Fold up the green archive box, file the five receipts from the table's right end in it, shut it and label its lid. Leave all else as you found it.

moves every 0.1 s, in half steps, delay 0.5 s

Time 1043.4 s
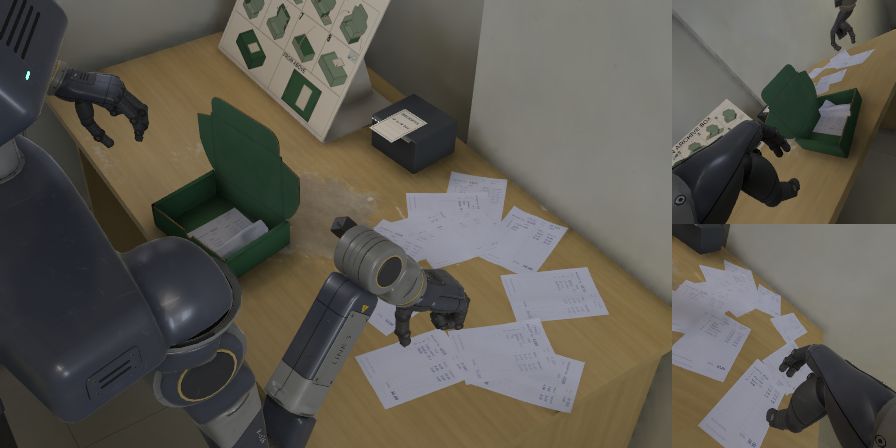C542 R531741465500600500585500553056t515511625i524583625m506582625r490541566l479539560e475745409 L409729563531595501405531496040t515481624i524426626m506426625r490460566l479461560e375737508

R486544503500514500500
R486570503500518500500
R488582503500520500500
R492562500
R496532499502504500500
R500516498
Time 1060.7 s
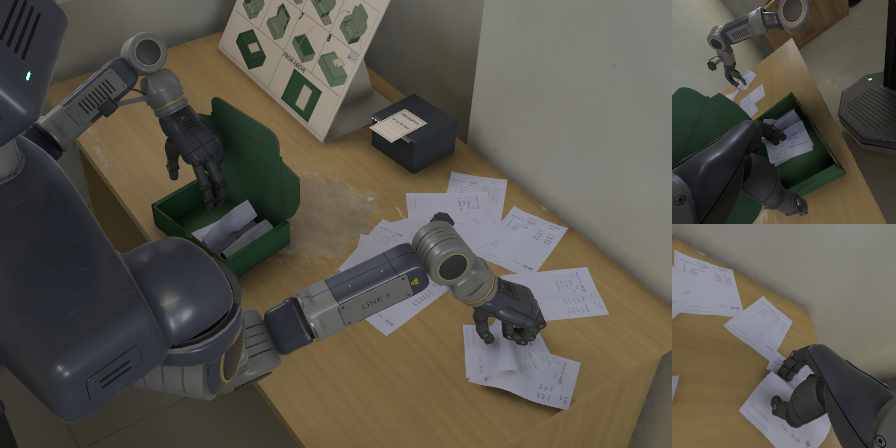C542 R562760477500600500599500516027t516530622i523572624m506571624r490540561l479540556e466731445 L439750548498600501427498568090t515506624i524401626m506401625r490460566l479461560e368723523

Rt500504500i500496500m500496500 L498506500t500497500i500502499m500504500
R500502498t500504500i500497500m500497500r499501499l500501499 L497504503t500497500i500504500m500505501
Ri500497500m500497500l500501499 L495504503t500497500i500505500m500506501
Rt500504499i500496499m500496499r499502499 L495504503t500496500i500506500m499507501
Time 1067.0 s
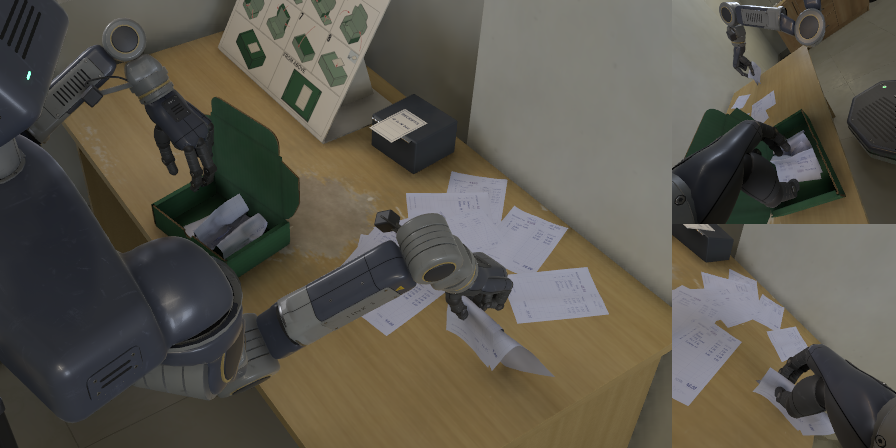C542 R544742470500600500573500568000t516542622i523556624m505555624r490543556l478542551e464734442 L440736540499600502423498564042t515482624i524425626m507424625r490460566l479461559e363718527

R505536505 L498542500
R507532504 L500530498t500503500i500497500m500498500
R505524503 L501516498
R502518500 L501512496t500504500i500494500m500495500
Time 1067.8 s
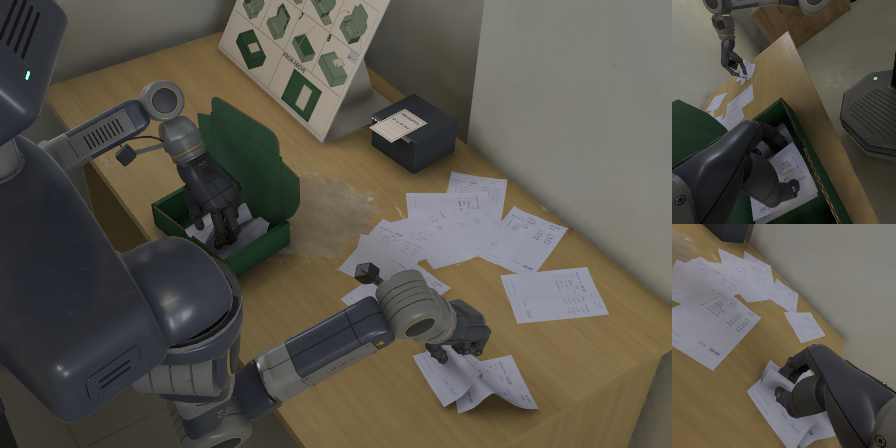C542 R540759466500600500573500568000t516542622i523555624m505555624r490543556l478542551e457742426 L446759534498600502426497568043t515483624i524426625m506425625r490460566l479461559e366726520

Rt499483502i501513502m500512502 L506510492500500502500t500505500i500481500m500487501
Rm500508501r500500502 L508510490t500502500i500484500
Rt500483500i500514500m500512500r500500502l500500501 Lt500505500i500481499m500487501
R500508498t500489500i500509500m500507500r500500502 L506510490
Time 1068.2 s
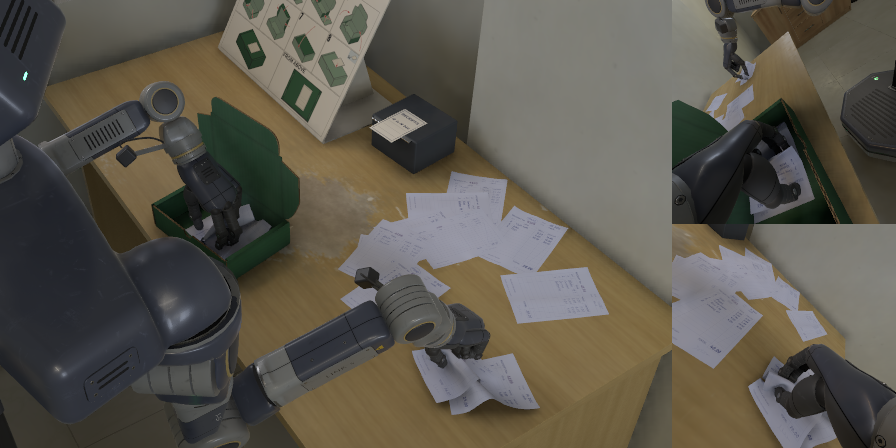C542 R540760466500600500573500568005t516539622i523558624m506559624r490541560l478540554e457742426 L447759534498600502426498568049t515487624i524425624m506421624r490460566l479461559e366726520

Rt500486500i500512500m500510500r500500502e495500503 L506510490t500506500i500485499m500488501e499498502
Rt500487500i500511500m500510500 L506510492t500505500i500490499m500489501
Rt500488500i500511499m500510500r500499501 L504508493t500505500i500502501m500485502
Rt501488499i500510499m500509500 L506508492500500502500t500505500i500506501m500484501
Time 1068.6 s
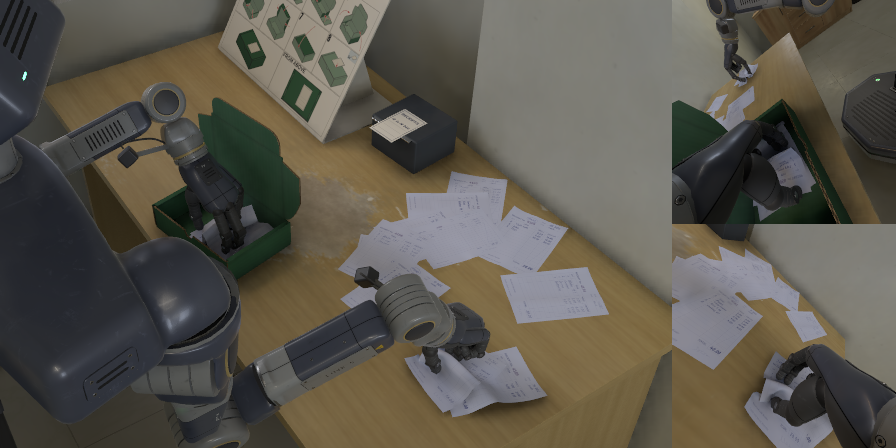C542 R540759466500600501573499568030t515524624i524569625m506570625r490541564l479539559e457742426 L448759533499600501426499568064t515491624i523412625m506412624r490460566l479461559e366727520

Rt501491500 L506510490t500505500i500507501m500483501
R501506496t501489500i500501501m499509501 L506508490t500503500m500484501
Rt500495501i500497501m500505501 L504502493
R500506498t500506501i500494501m500497501r500500499 L503492495t500499500i500502500m500494500
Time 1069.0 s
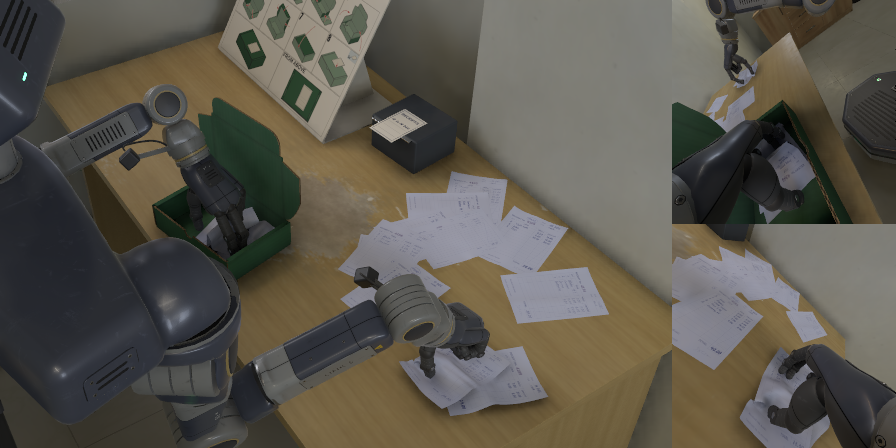C542 R539760466500600501573499568053t515513624i523581625m506580624r490541566l478539559e457742427 L449759532499600501426499568079t515497624i523397624m506409624r490460566l479461559e366726520

R493506504t500514500i500492500m500493500r500500497l501501497 L500464498t500495501i500504501m500506500r500500499
R484506512t501517499i500492500m500492500 L494430501t500490501i500506501m500514500r500500497l500499498
R476506520t502515499i500493500m500493500r500500497 L484408510t500493500i501508500m500504500r500499500l500500501
R473506527t502509499i500494500m500495500r500500497l501501498 L471404525500498500500t500492500i501511500m500507500r500500501l500500501e490456535
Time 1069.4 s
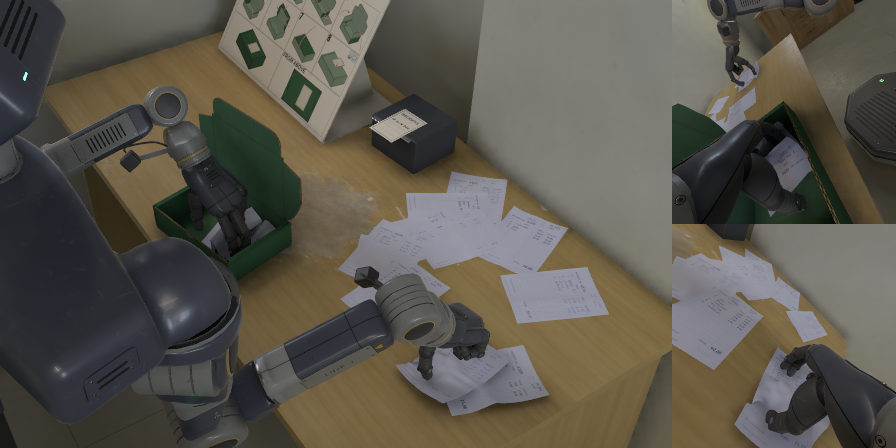C542 R540760466500600501573500569062t515508624i523586625m506584624r490540566l478539559e457742427 L450759531500600501426500567086t515502624i523404625m506398626r490460566l479461559e367727520

R475506524t501503500m500496500l500500498 L452424540499484494500t500492499i500510500m500512500e466474512
R478504520i500497500m500497500r500500497l500500498 L433452549495470489500t500491500i500512500m500512500e446502480
R486504510t500498501r500501498l500500498 L424472553492460483500t500491500i500505500m500512500e442520456
Rl500501499 L423482555492454481500t500498500i500505500m500511500e446526445
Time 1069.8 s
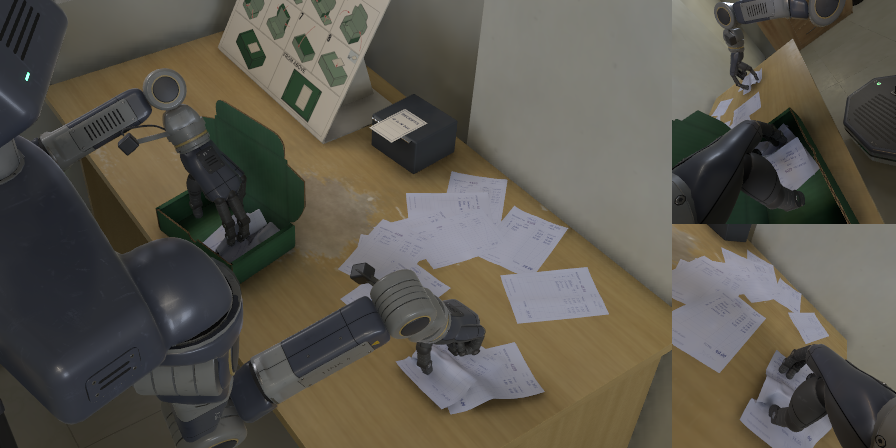C542 R537760469500600500573500568040t515522623i523578625m506576625r490540563l479540556e455742425 L448746532499600501426498568071t515494625i523410626m506405625r490460565l478461558e367722524

Ri501499500m500499500r500501500l500500501 L423486555493454481500t500498500m500505500
Rr500500502 L425488555493454481500t500498500m500505500
Rl501499502 L425488555492454481500t500496499i500503499m500501499r500500499
Rt500497501r500500503l501500502 L426488552492454483500t500498500i500501500m500503500r500499500
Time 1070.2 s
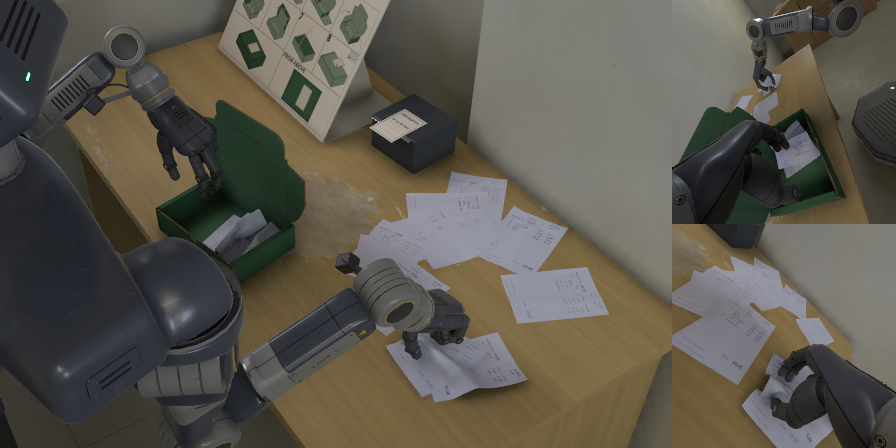C542 R533760474500600501573499568032t515525623i523573625m506572625r490540560l479540554e453743424 L435733543507600499415507551050t515485625i524423626m506417625r490460566l478461560e357721522

Rl501500502 L440488541495464487500r500499500e482510467
Rr500500502l500500502 L457492529498474490500i500499500r500500501e487504478
Rm500499501 L479496515499486494500r500501500
hold
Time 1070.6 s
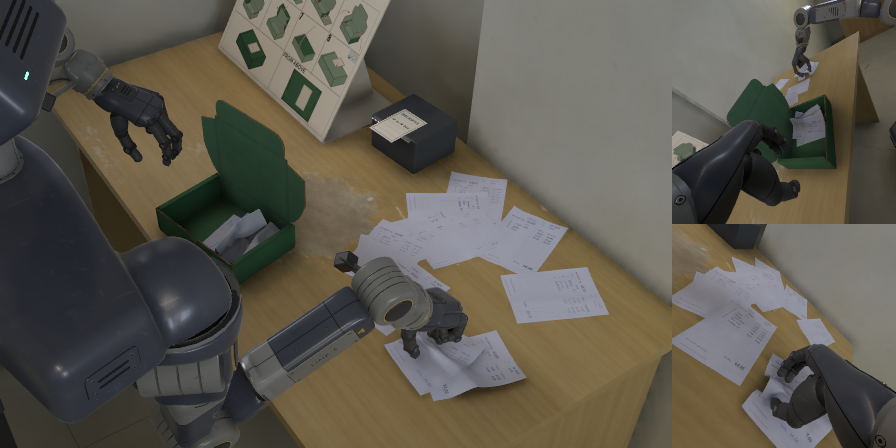C542 R533760474500600501573500568032t515525624i524572625m506571624r490541561l478540555e453743424 L418731556523597498404523517042t515482625i524426626m506424625r490460566l478461560e349727509

Rr500500501 L501498498
R499506496t501498500i500499500
R499506494l500500501 Lt500503500i500496500m500496500
R501506487 L509500494503506503500t500512500i500488500m500487500
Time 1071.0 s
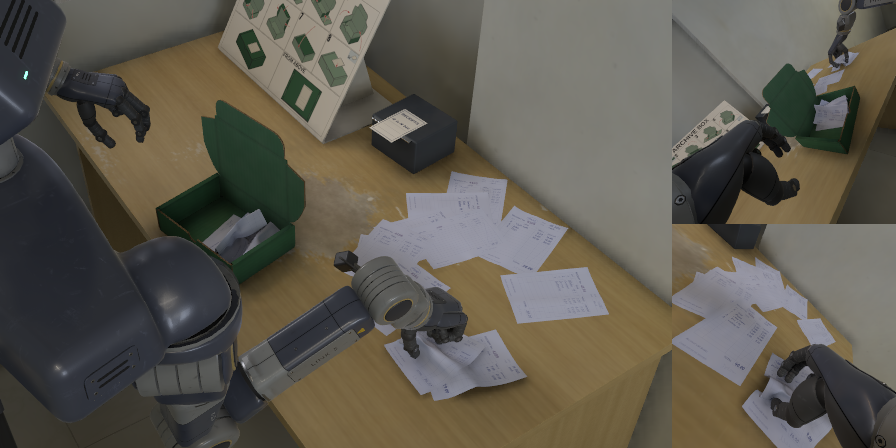C542 R533760474500600500573500569031t514525624i524572625m506571625r490541564l479540557e453742424 L409729563531595501405531496040t515481625i524426625m506426625r490460567l478461560e346729504

R505506478t500497500m500502500r500500501 L518502490503512505500t500520500i500480500m500480500
R509506469i500501500r500500502l500500501 L529502483504520507500t500525499i500475500m500475500
R510506465496500501500t499497501 L536504479505526511500t500520498i500483500m500480499
R509502477484500502500t499497501i500501501m500502501 L538506479503526512500m500488499
R505500497469498501500m500502501 L539506481503526512500i500497499
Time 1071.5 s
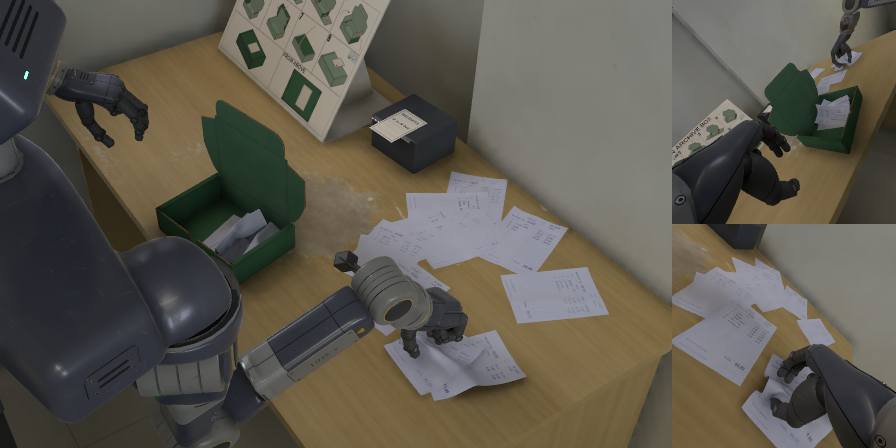C542 R533760474500600501573499569031t515525624i524571625m506570625r490541564l478540558e453743424 L409729563531595501405531497043t515482625i524424625m506424626r490460566l478461560e347728505

R503498505461496501500i499500501 L539506481505526511500
R501498506462498503500 L538504479505528511500
R495500505474500502500t500501500i500502501 L538504477505528511500
R489502505 L538504477505526511500e517478535
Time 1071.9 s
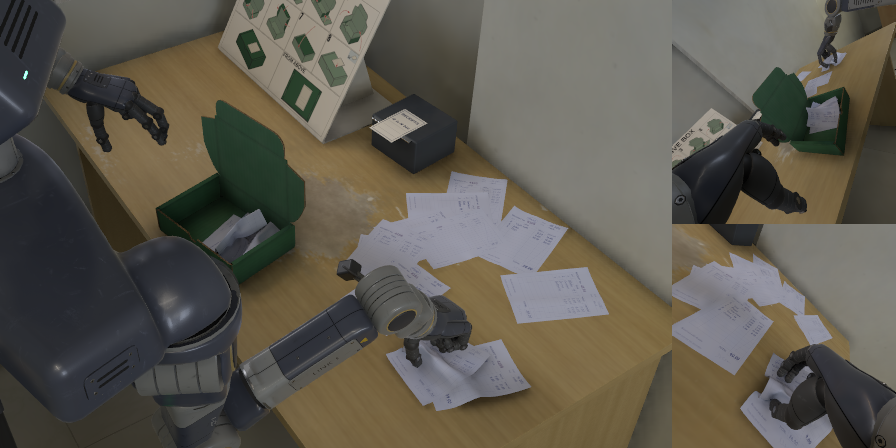C542 R534759468500600498573501569035t515522624i524572625m506571625r490541566l478540559e455743424 L415730559524597499404524513096t515509624i524397625m506397625r490460566l478461560e348726510

R482504510i501503501m500499500 L538504479505526511500e518476535
R477504518 L538504479504526509500e527478535
R476504520i501504500 L538506479504526509500
R478504520i501505500 L538510479505526511500
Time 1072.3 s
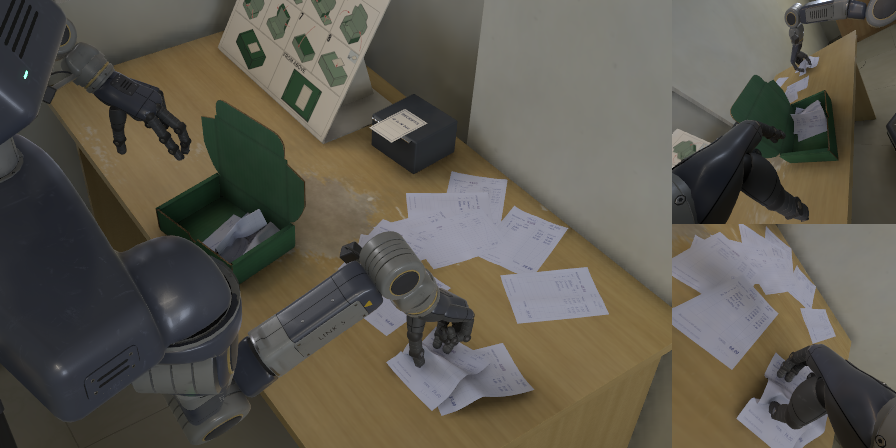C542 R535758469499596474571519567036t515520625i523570625m506573626r490541566l478540559e457738434 L423732555515599497407515534096t515511623i524397625m506395625r490460566l478461560e352722518

R481504515 L536514479505526511500
R484502510i502505501 L534522480504524509500
R491502504i502505501 L529536483
L522550487500504502500
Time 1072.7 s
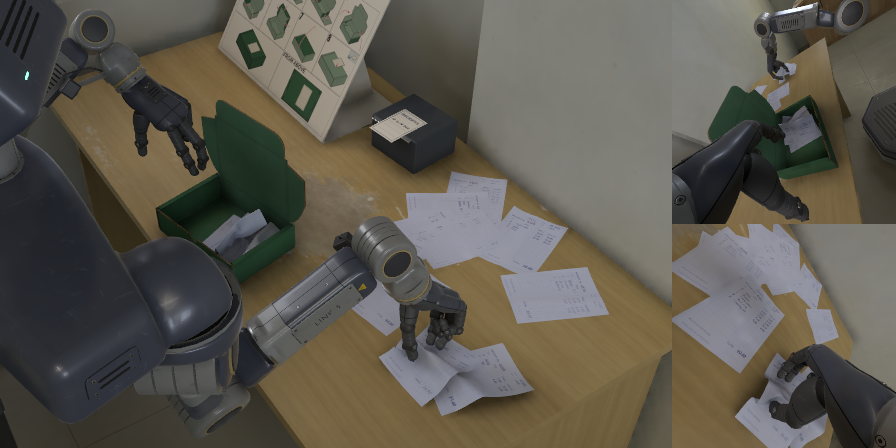C542 R531758472500596472572520567035t515521625i523570626m506572626r490541566l478540559e455739434 L432733551507600499415506552096t515511623i524397625m506395625r490460566l478461560e357717525

L514556489
L506558492e498520482
L503560495e496520482
R500504498 L503556495e500520482
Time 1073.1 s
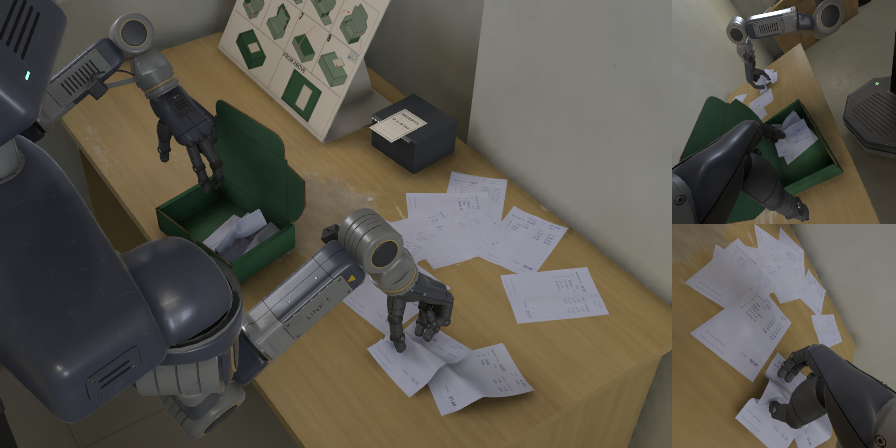C542 R527758476500596472572520567036t515521625i523572625m506572626r490541566l478540559e454739434 L439737547499600501426498567096t515511623i524397625m506395625r490460566l478461560e364716529

Ri501505501 L501544498e501516485
L500528498t500498501i500501500m500503500
L500514500
L498504500t500495501i500502500m500505500
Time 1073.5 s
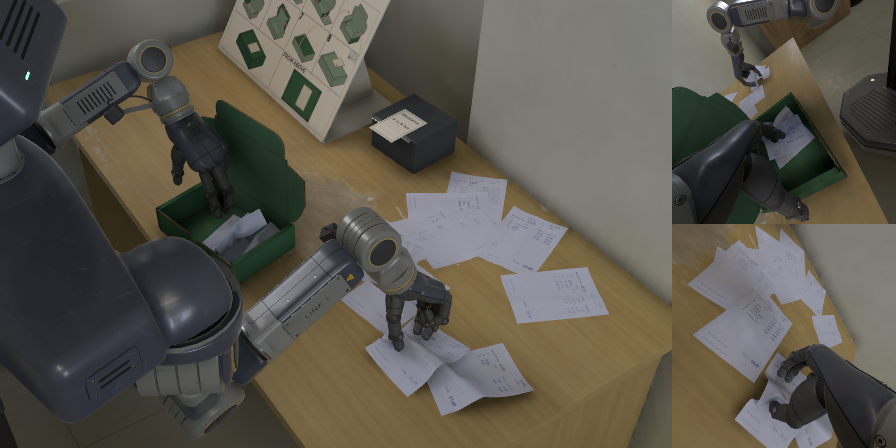C542 R527758476500596472572520567036t515521625i524572625m506572626r490541566l478540559e454739434 L442750545498600501426498568096t515511623i524397625m506394625r490460566l478461560e365720525

L498504500t500490503i500499500m500504501
L496504501t501482504i500503501m500507502r500499498l501499498
L497504503t501475503i499508502m500511502r500500497
L496504501t501476502m500512501r500500497l501499497
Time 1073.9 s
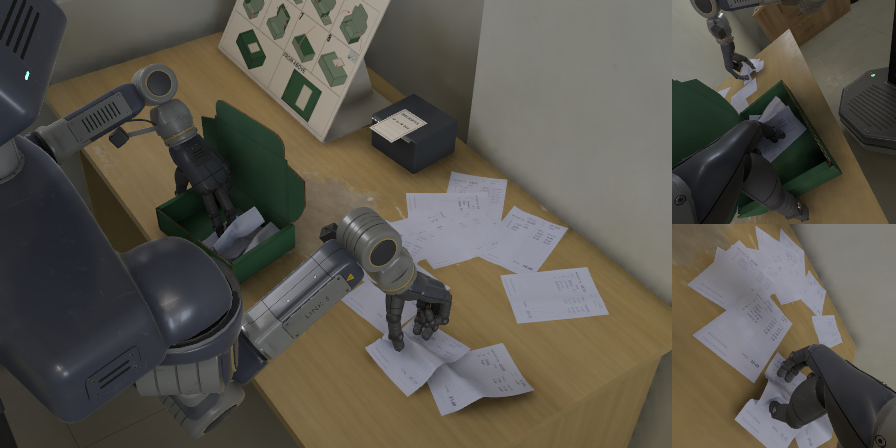C542 R527758476500596472572520567036t515521625i524572625m506572626r490541566l478540559e454738434 L442759545499600501426498568096t515512623i524399626m506395625r490460566l478461560e365723523

L498504500r500500497l501500497
Lt500488499i500506501m500509500r500500497
L500504500t500489499i500507501r500500497l500500498
L498504500m500507500r500500497l500500498
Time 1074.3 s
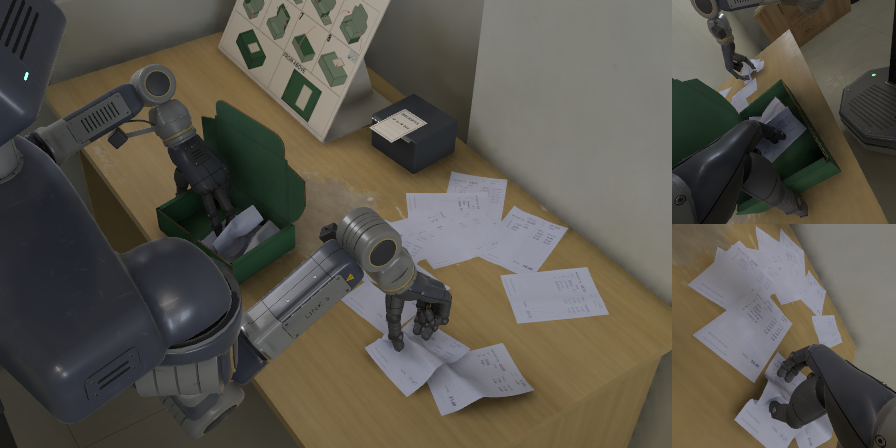C542 R527758476500596472572520567036t515521625i524572625m506572626r490541566l478540559e454738434 L441759546499600501426499568090t515503625i524400626m506397625r490460565l479461559e364723523

L498504500t500488499i499508500m500507500l500500498
L498504500t500488498i499509500m500507500r500499497l500499498
L498504500i500509500l500499498
L499504502t500487498i500509500m500506500
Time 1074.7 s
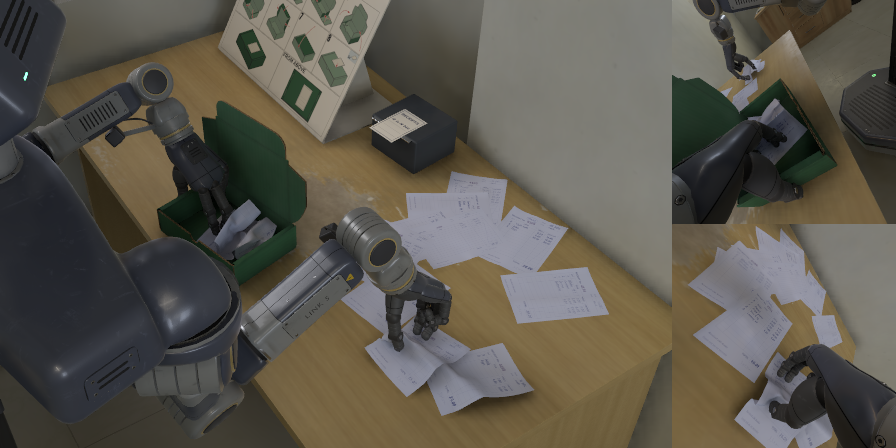C542 R527758476500596472572520567036t515521625i524572625m506572626r490541566l478540559e454738434 L440758547500600500426500567069t516489627i523404627m506406626r490460561l479460555e364723523

L497504503t501485497i500512499m500508499r500499499l500499498
Lt501483496i499514498m500511498
Ri501506501 L498504500t501482495i499515498m500511498r499499499
L498502500t501482496i499516499m500510499r499499499
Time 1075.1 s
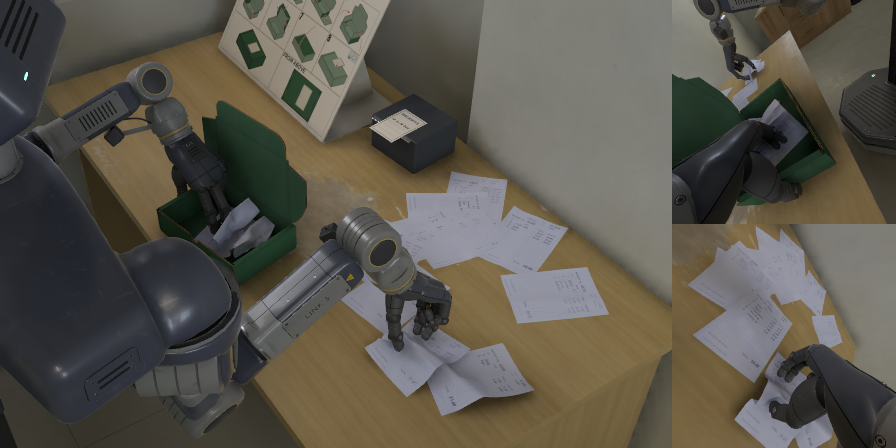C542 R527758476500596472572520567036t515521625i524572625m506572626r490541566l478540559e454738434 L440759547500600500426500568062t516486626i523408627m506411625r490460558l479460553e364723523

L498502500t501483496i500515499m500508499
L498502500m500506500r500498499
L498498499502500501500t500492498
L500490498t499516503i501496501m501493503r500502510l501503509
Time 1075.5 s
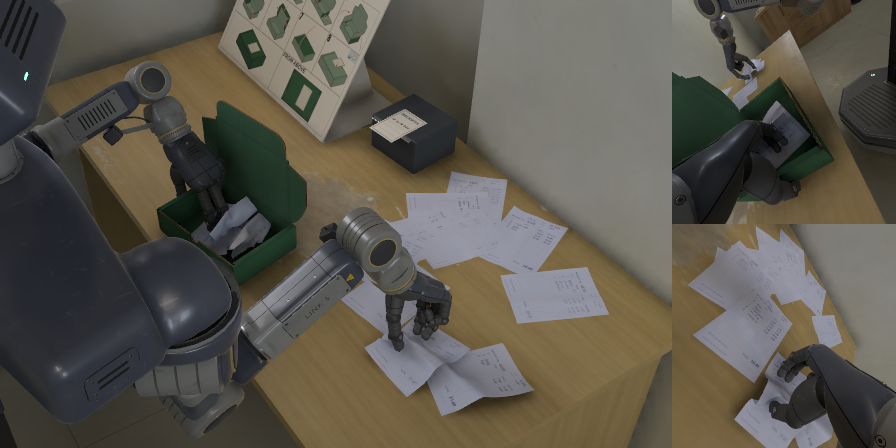C542 R527758476500596472572520567036t515521625i524572625m506572626r490541566l478540559e454738434 L439759548500600500426500568046t516479624i523415625m506421624r490459557l478458551e364722523

L500468498t498521503m501491502
L498440500t499516503i500496501m500495502
L491418504500498500500t500503500m500501500r500500502l500500502e491468525
L480412509500494498500r500500501e485466522
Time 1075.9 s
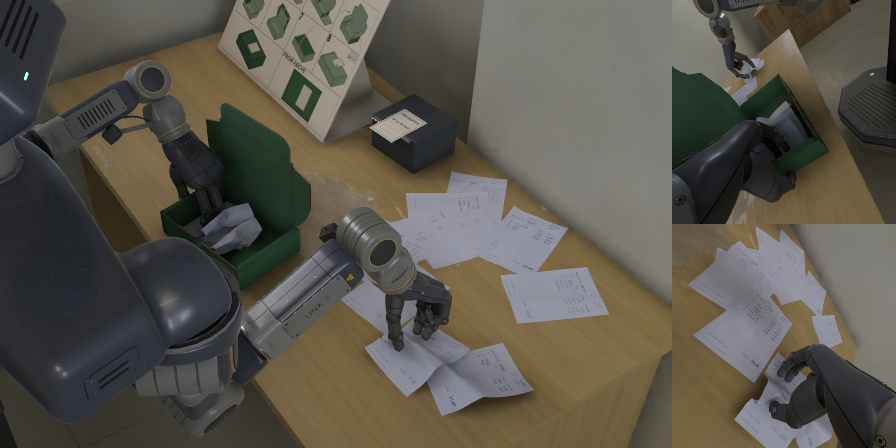C542 R527758476500596472572520567036t515521625i524572625m506572626r490541566l478540559e454738434 L438759549499600501426499567021t516466621i523430624m506431623r490457556l478458551e364722523

L464428515496480493500
L455452519494464485500
Ri502507500 L448470523493458481500
L444478525493456481500
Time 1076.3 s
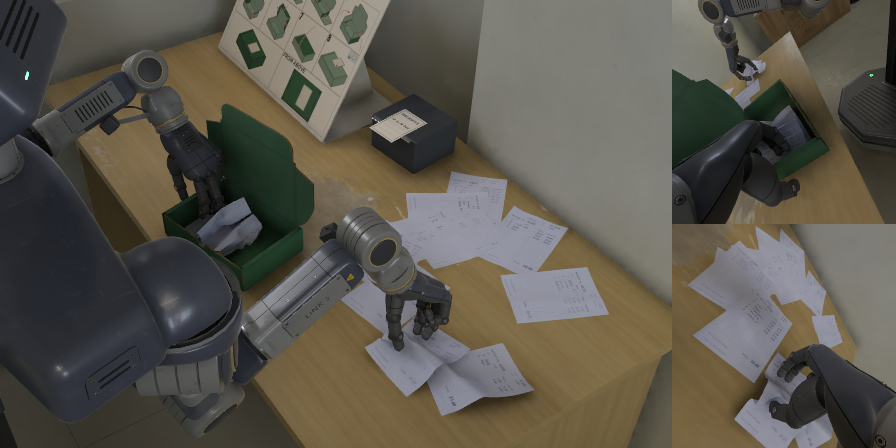C542 R527758476500596472572520567036t515521625i524572625m506572626r490541566l478540559e454739434 L438750549499600501426498567045t515484625i524425625m506423626r490460566l479461559e363718527

L442482526492456483500
L442482524492456483500e468522450
L442482524494458483500
L444482524494460483500
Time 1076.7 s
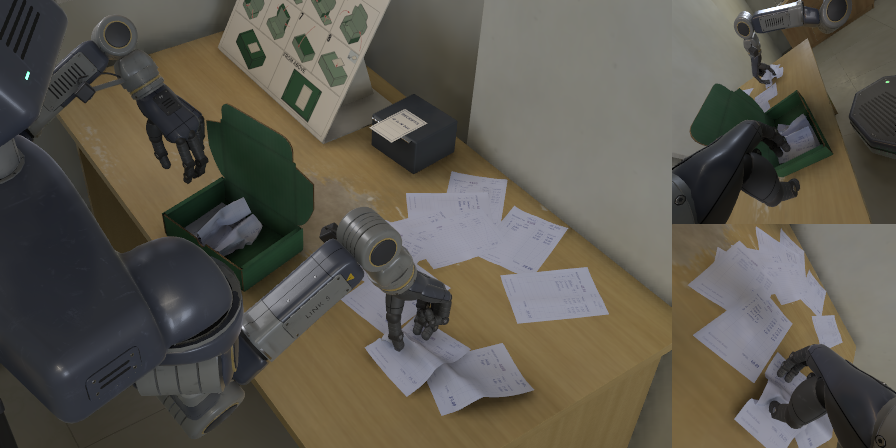C542 R527758476500596472572520567036t515521625i524572625m506572626r490541566l478540559e454738434 L428735553509600499413509548041t515481624i523426625m506426625r490460566l479461559e355719522

L455484519494466485500
Ri500505502 L470488511496476491500
L484494504499488496500
hold
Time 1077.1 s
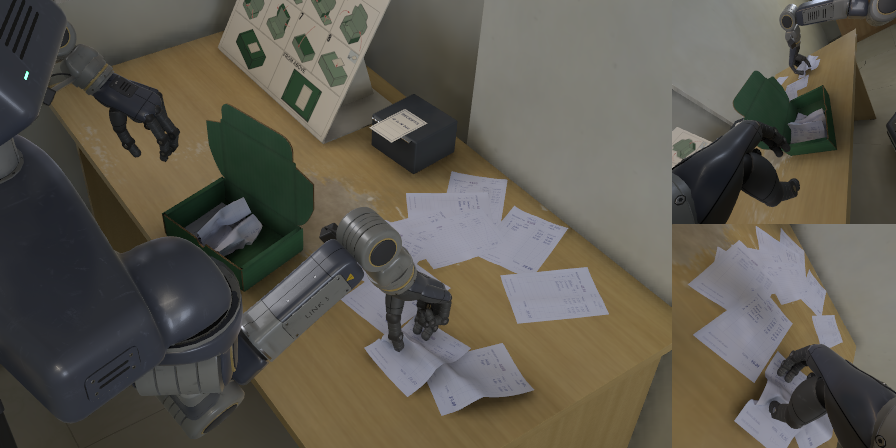C542 R527758476499596472572520567036t515521625i524573625m506572626r490541566l478540559e454738434 L416731559523597499404523516041t515481624i523426625m506426625r490460566l479461559e348725510

Ri501505501
L501500498500500500500
R499506496502500501500t500501500i501504501
R499508496515500501500
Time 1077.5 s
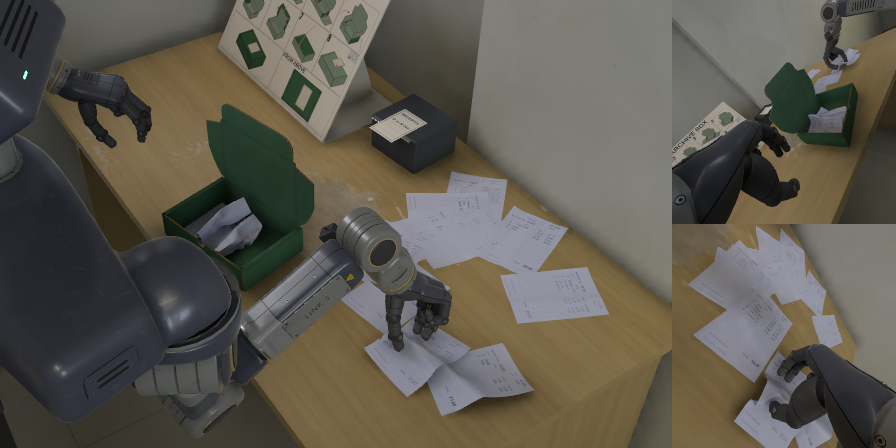C542 R527758476500596472572520567036t515521625i524573626m506572626r490541566l478540559e454738434 L409729563531595501405531497041t515481624i523426625m506426625r490460566l479461559e346728504

R499510496529502499500e486518460
R497512495537502500500e487524444
R496510493535502500500i501500500m500499500
R499508494521502501500t500506499i500495499m500497499r500500499
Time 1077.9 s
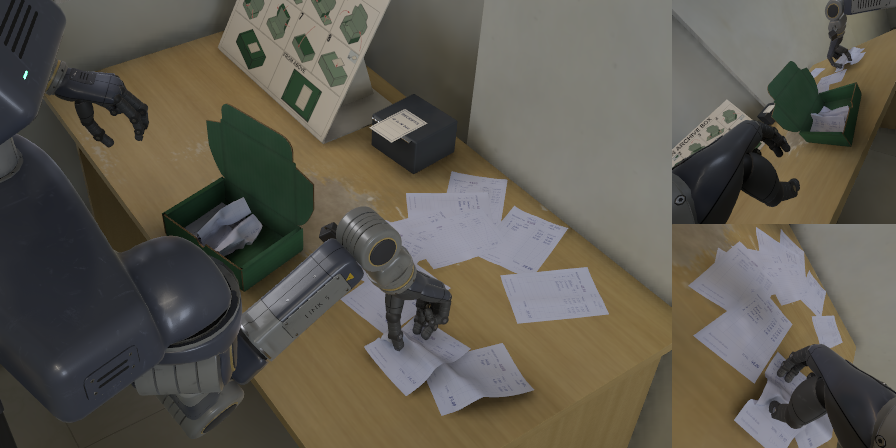C542 R527758476500596472572520567036t515521625i524572626m506572626r490541566l478540559e454738434 L409729563531595501405531497041t515481624i523426625m506426625r490460566l479461559e347729504

R501504496t501512498i499491498m500494498r500500497l501500498
Rt501515497i499490498m500493498
R499502496500500500500t501512497i499493498m500494498r500500497l501501497
R499500496t500503500i500497500m500498500r500500497
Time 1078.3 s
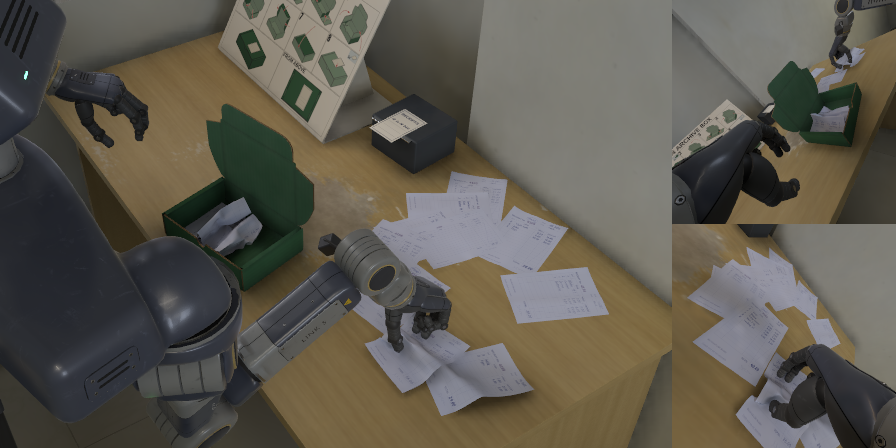C542 R527759476500600494572504569035t515522625i524572626m506572626r490541566l478540559e452743422 L409729563531595501405531497041t515481624i523426625m506426625r490460566l479461559e346729504

Rt499496501i500500501m500500501r500500497l500500498
Rt499495502r500500497l500500498
Rt500499500i500499500m500499500r500500497l500500498
Rt500501500m500498500r500501498l500501498
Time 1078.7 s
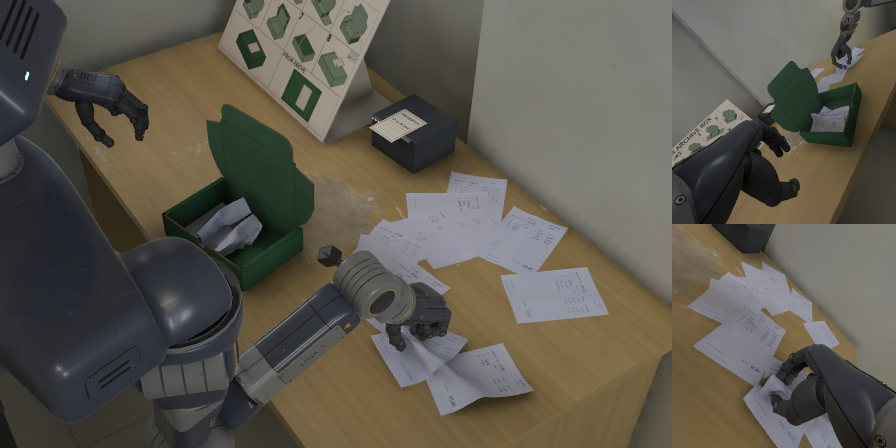C542 R527760476500600500573500569015t516534622i523564624m506566624r490541564l479540557e452744420 L409729563531595501405531497041t515481624i523426625m506426625r490460566l479461559e346729504

Rt500502500i500498500
R500498498r499501499
Rt500501500m500499500
Rt500502500i500499500m500498500
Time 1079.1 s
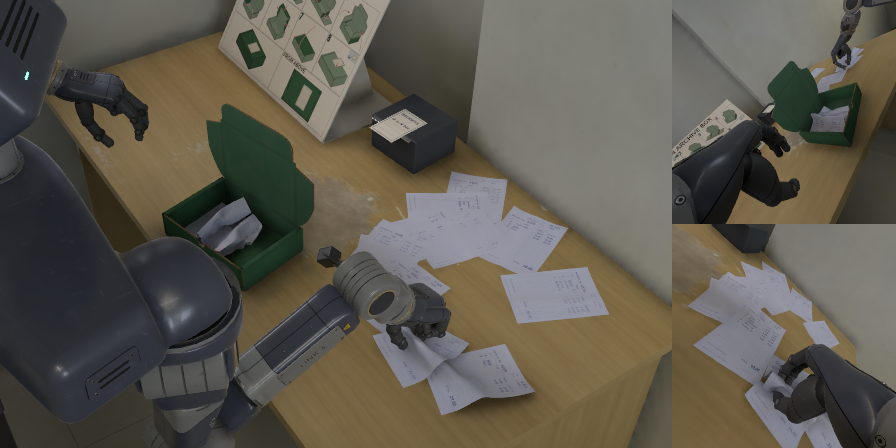C542 R527760476500600500573500569016t515533623i523562625m506565624r490540560l479540555e452744420 L409729563531595501405531497041t515481624i523426625m506426625r490460566l479461559e346729504

Ri500499500
Ri500498500
Rt500502500m500498500
Ri500498500
hold
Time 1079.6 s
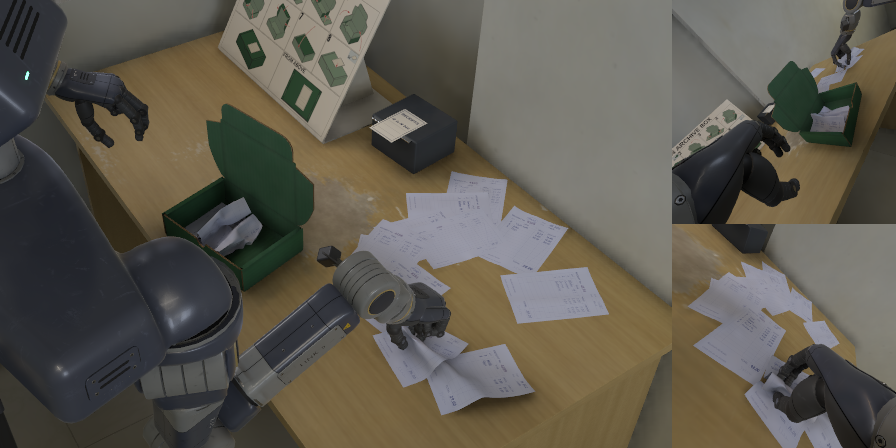C542 R527759476500600500573500569012t515535623i523560625m506563624r490541558l478541553e452744420 L409729563531595501405531497041t515481624i523426625m506426625r490460566l479461559e346729504

R501496498t500502500i500498500m500498500
R501492498
R500488498i500498500
R500480498t500502499m500498499
R500460498i500498499
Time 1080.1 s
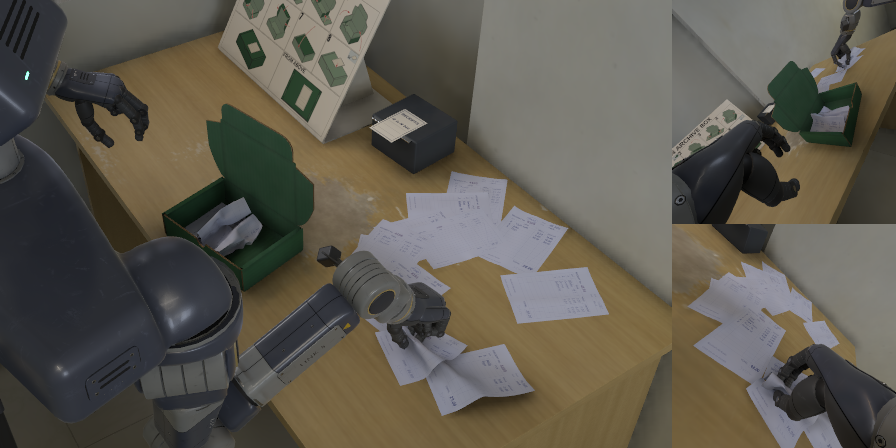C542 R527759476500600500573500569007t516537623i523558625m506560624r490541558l478541553e452744420 L409729563531595501405531497041t515481624i523426625m506426625r490460566l479461559e346729504

R500438498
R501418498t500501500m500499500
R500408498
R499418496e517460572
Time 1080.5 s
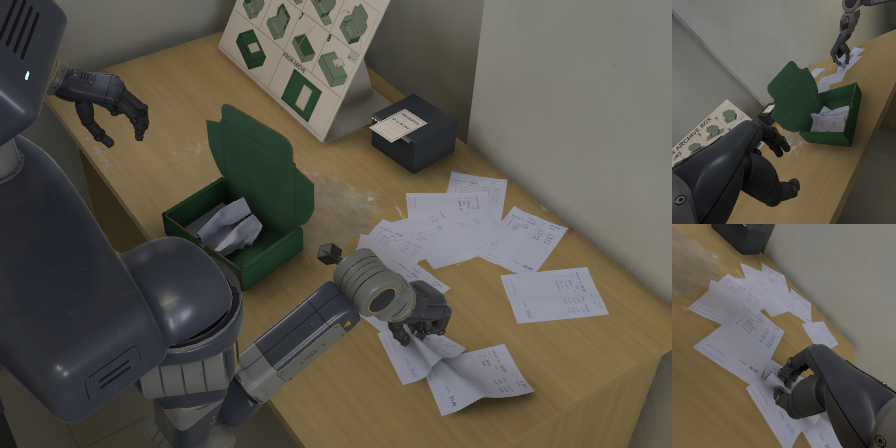C542 R527757476500600500573500569004t516538623i523556625m506559625r490541558l478541553e452743422 L409729563531595501405531497041t515481624i523426625m506426625r490460566l479461559e346729504

R501438496t500502500i500499500m500499500r500501499l500500499
R501466498t500501500
hold
Rt500501500
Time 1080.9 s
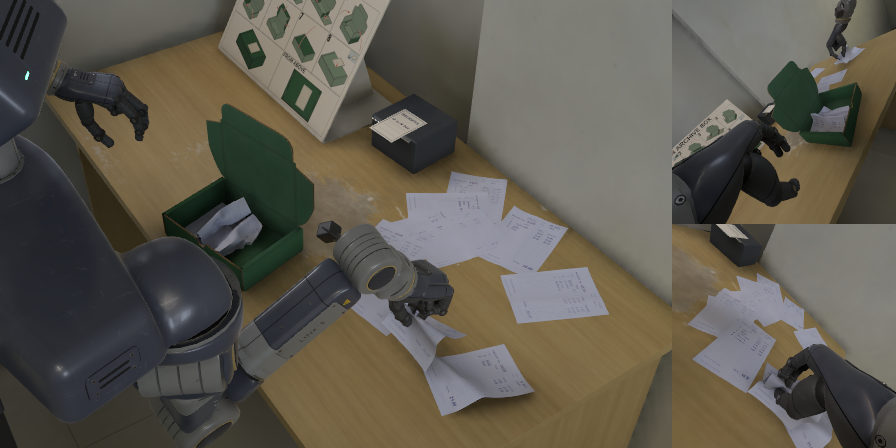C542 R527742476500600500573500569001t516540622i523555624m506557624r490541558l478541553e454737436 L409729563531595501405531497041t515481624i523426625m506426625r490460566l479461559e346729504

hold
R498496499m500499500
R489482505500490500500
R476464512500476500500
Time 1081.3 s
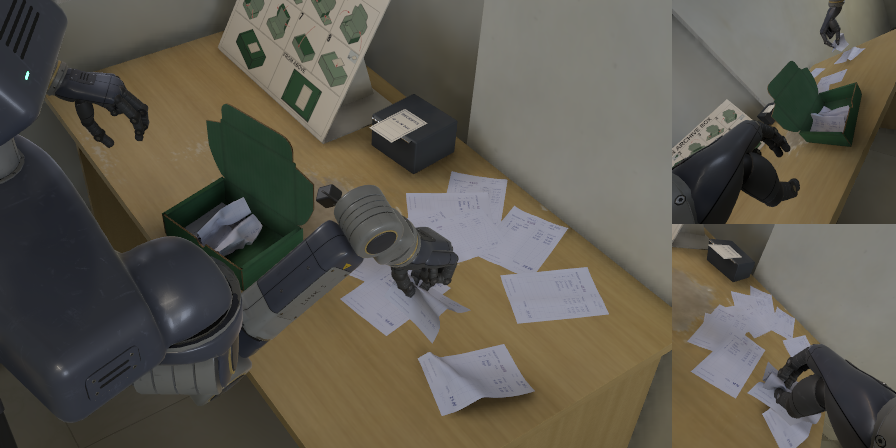C542 R527731476500600500573500569001t516540623i523555624m506557624r490542558l478541552e457733443 L409729563531595501405531497041t515481624i523426625m506426625r490460566l479461559e346729504

R458448520500462498500t500502499i500498500
R439442527501452498500m500499499
R425450530501448498500m500498499
R417462530500446498500t500503499i499498499e470470530
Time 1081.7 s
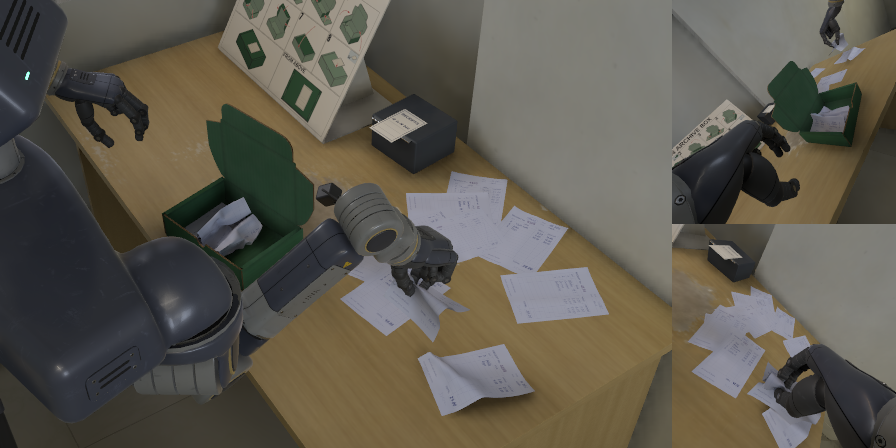C542 R526730477500600500571500571000t516540623i523555624m506557625r490542558l478541552e457732444 L409729563531595501405531497041t515481624i523426625m506426625r490460566l479461559e346729504

R408478530500446498500t500505499i499497499m500497499r500500499e427452538
R404492529500446498500t500503499i499498499m500498499r500501499l500501499e401444532
R405498531500446498500t500501500i500499500m500499500l501500499e403448517 L500498498
R409500534500448498500l501500500e421456504
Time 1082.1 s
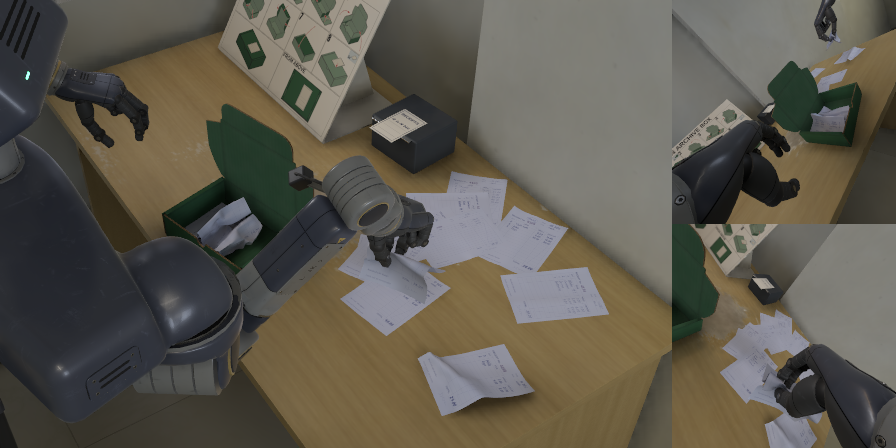C542 R513719483502600500543499590000t516541623i524554625m506556624r490542558l478541552e458727450 L409729563531595501405531497041t515481624i523426625m506426625r490460566l479461559e346729504

R414504543500448498500r500500501e444472497
R420508552500448498500r500499501e464486494
R428510562500448498500t500503499i500498499e481490498
R434512569500448498500e495490503
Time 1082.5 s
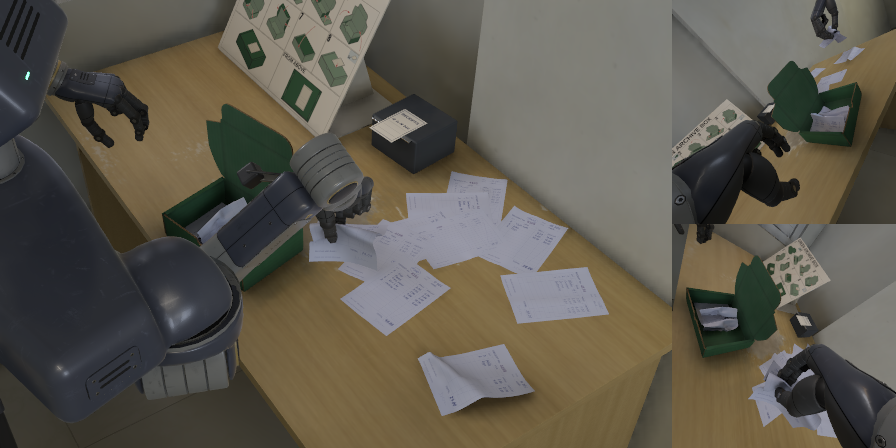C542 R493716490504600501503499600000t515541623i523554625m506555624r490543557l478542552e439716456 L409729563531595501405531497041t515481624i523426625m506426625r490460566l479461559e346729504

R439516574500446498500t501504499i499497499m500498499r500500499e502488510
R446524574501448498500t501505498m500497499r500501499e509488512
R459550561502460500500t501507498i499496499l500500499e509504502
R472580546502472500500t501508497i499495498m500496498r500501499e509524488
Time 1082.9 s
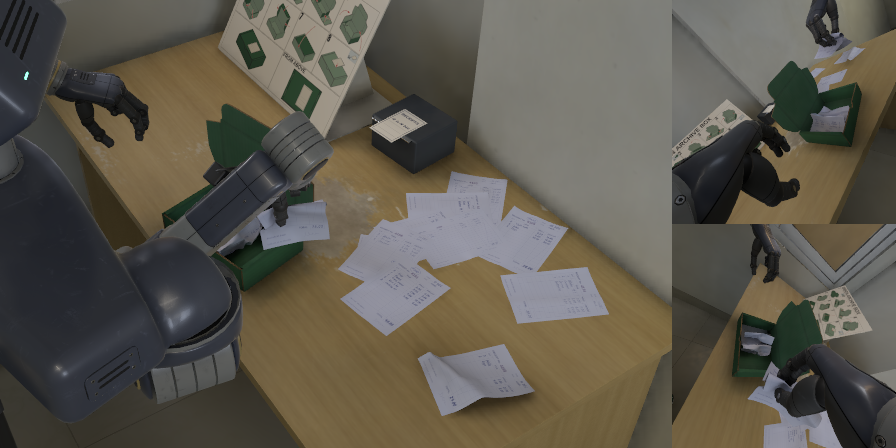C542 R475718502505600502463500593000t515541623i523554625m506555624r490542558l479541552e430712455 L409729563531595501405531497041t515481624i523426625m506426625r490460566l479461559e346729504

R488608527502484500500t501510497i499494498e511542475
R503620512m499496498e509548467
R501598506
R494566508m499495498
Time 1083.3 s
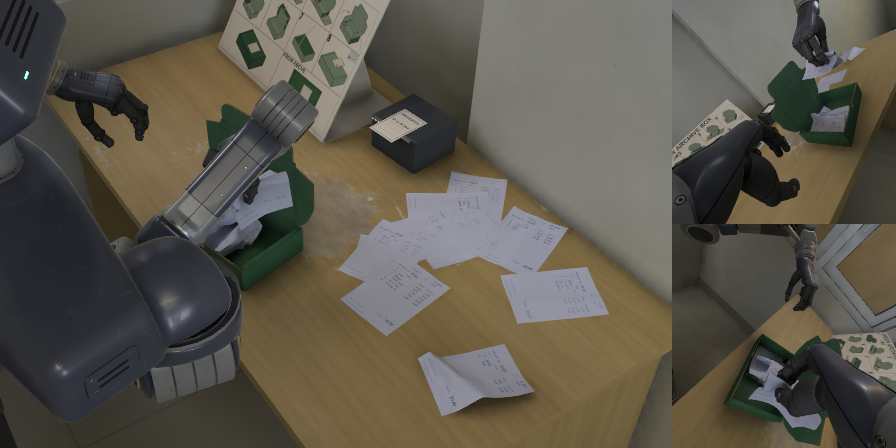C542 R462727519506600503430502571000t515541623i523553625m506555624r490543557l478541552e431711457 L409729563531595501405531497041t515481624i523426625m506426625r490460566l479461559e346729504

R490544509t501510496m500495498
R490534509
R493526506t501505498i499497499m500498499r500499501l500500501
R496518501t500498500i500502500m500502500r500498506l500499503
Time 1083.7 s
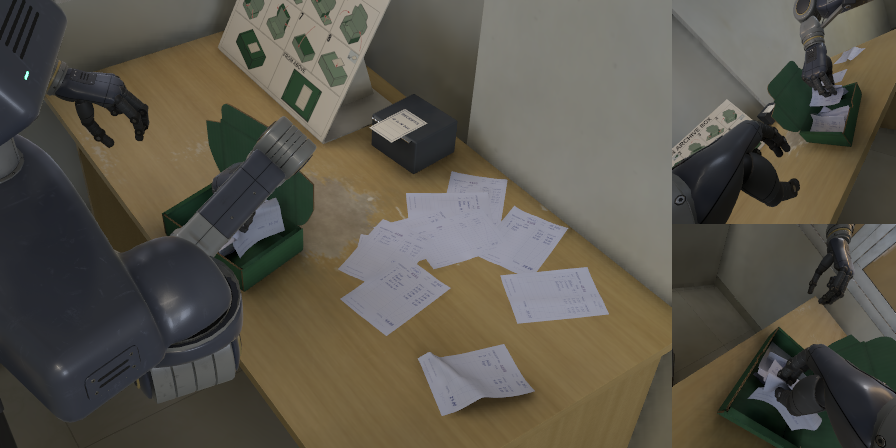C542 R461748522506600504426502568000t515542623i523554625m506555624r490543556l478541551e433719451 L409729563531595501405531497041t515481624i523426625m506426625r490460566l479461559e346729504

R498508499t500488501i500510500m500510501r500499506l501498507
R500502498t500487501i500511500m501511501r500499504l500499504
Rt500489501r500500502
Rt500496501m500503501r500500502l500500502
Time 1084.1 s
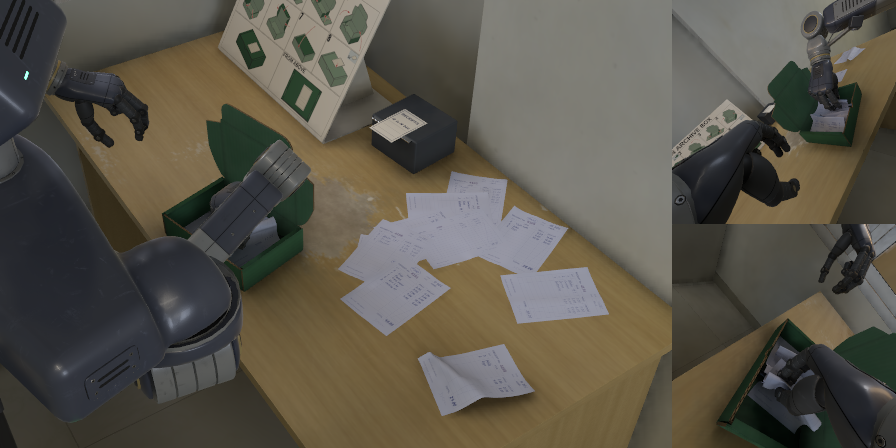C542 R459756525506600504427501568000t515542623i523554625m506554624r490543556l478541551e433722449 L409729563531595501405531497041t515481624i523426625m506426625r490460566l479461559e346729504

Ri500501500r500500502
Rt500497500i500503500m500503500r500500502
Rl501500501
Rr500499501l501500501
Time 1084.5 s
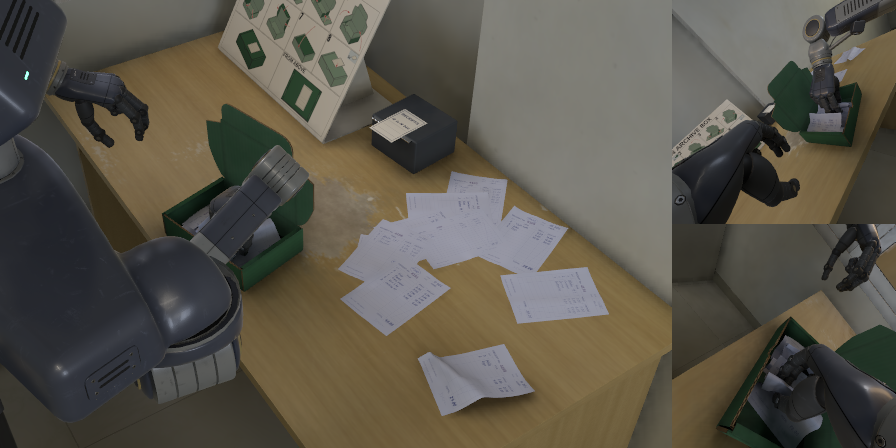C542 R458757525506600504427501568019t515530624i523564625m507564625r490541562l478540556e433722448 L409729563531595501405531497041t515481624i523426625m506426625r490460566l479461559e346729504

Rt500499500r500499501
Rt500497500i500503500m500503500
hold
hold
hold
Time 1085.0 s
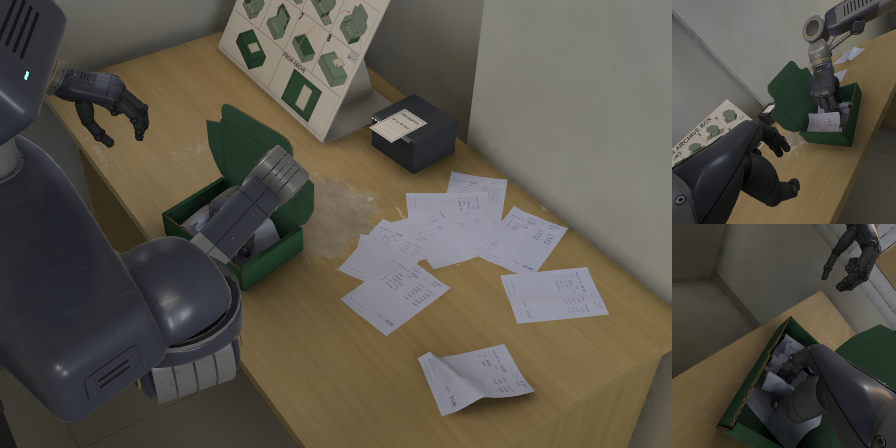C542 R458757525506600504427501568025t515527624i523567625m506567625r490541565l479539559e433722448 L409729563531595501405531497041t515481624i523426625m506426625r490460566l479461559e346729504

Rt500496500i500504500m500503500
R500494498t500497500
R500488498t500496500i500504500m500504500
R500478498t500496500i500504500m500504500
R501466498e495484512
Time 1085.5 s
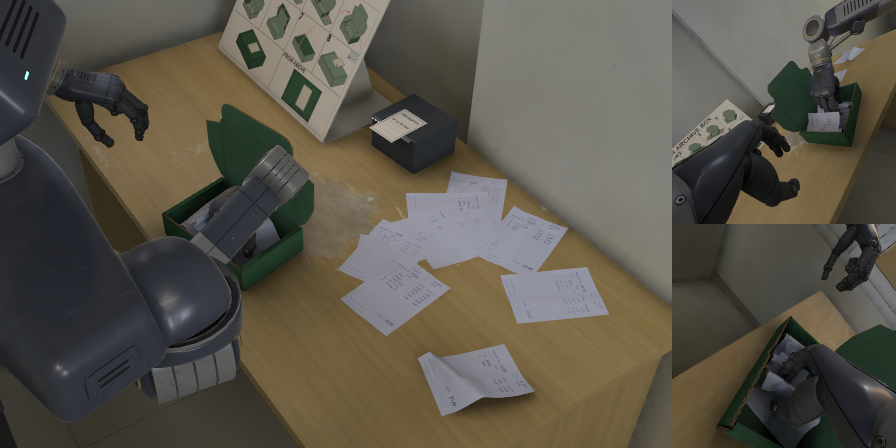C542 R458757525506600504427501568031t515524624i523570625m507570625r490540566l479539559e433722448 L409729563531595501405531497041t515481624i523426625m506426625r490460566l479461559e346729504

R499446494e492476516
R497424488e492474518
R512406462e494474520
R529400433500504500500e498478517
